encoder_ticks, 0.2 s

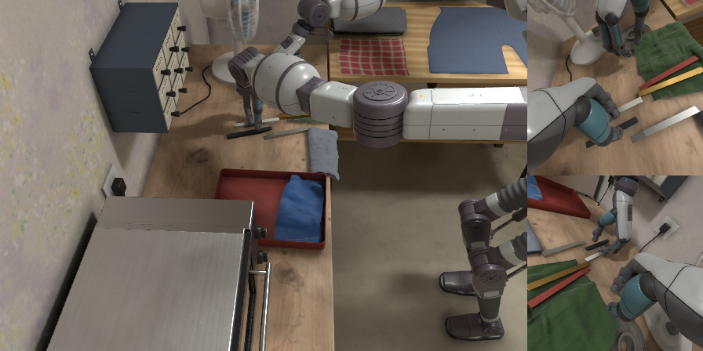R joints 88 62 -68 94 79 -49 -5, 788 -344 875, 2 1 -100, 83 56 2, 24, tips 21 36 153, 30 80 155, 6 80 155. L joints 111 0 -98 45 100 -63 -28, 867 -156 855, -12 29 -95, -31 90 31, 21, tips 21 -36 153, 30 -78 154, 6 -79 154. Torso joints 437. Base. Camera 700 984 1855, 9 -67 -74, -100 -9 -4
3050,2754,1275,3121,2952,1496,1991,24,21,36,153,30,80,155,6,80,155,3307,2047,936,2560,3189,1328,1730,21,21,-36,153,30,-78,154,6,-79,154,437,0,0,2048

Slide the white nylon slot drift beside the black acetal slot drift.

3050,2754,1275,3120,2953,1496,1990,23,21,36,154,30,81,155,6,80,155,3301,2024,946,2502,3192,1318,1695,24,21,-36,154,31,-81,155,6,-80,154,437,0,0,2048
